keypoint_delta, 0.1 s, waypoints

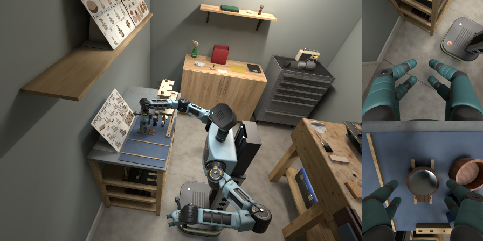R -169 1083 1089, 0 100 0, 13 0 99, 86, tips 19 -51 131, 19 51 131, -19 51 131, -19 -51 131. L 81 1053 395, -22 93 28, 92 9 39, 21, tips 19 18 131, 19 -19 131, -19 -19 131, -19 18 131. Base. Camera 1155, 7 67 74, 99 -11 0

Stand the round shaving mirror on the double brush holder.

R500500500500501500500500500t500500500i500500500m500500501r500500501 L500500500504500502496499499t500500500i500500500m500500500r500500500 B500501500
